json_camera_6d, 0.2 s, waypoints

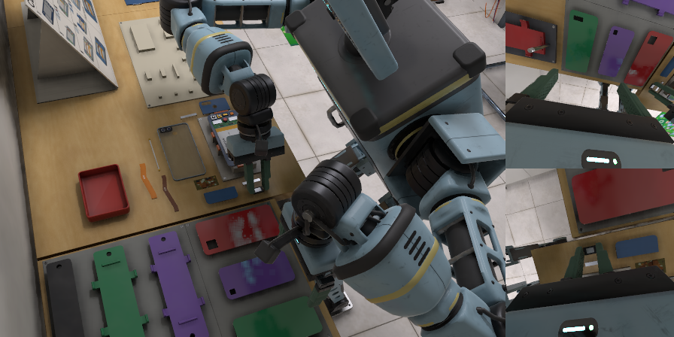R 12 36 1055, 6 87 49, -93 22 -29, 23. L 76 161 794, -9 61 79, -35 -76 55, 110. Base. Camera 867, 9 -61 -79
{"right": {"position": [0.012, 0.036, 1.055], "rotation": [0.366, 0.436, -0.822, -0.929, 0.224, -0.295], "gripper": 0.023}, "left": {"position": [0.076, 0.161, 0.794], "rotation": [-0.930, 0.228, -0.288, -0.355, -0.759, 0.546], "gripper": 0.110}, "base": [0.000, 0.000, 0.000]}

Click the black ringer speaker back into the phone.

{"right": {"position": [0.012, 0.035, 1.053], "rotation": [0.366, 0.436, -0.822, -0.929, 0.224, -0.295], "gripper": 0.019}, "left": {"position": [0.076, 0.161, 0.794], "rotation": [-0.930, 0.228, -0.288, -0.355, -0.759, 0.546], "gripper": 0.110}, "base": [0.000, 0.000, 0.000]}
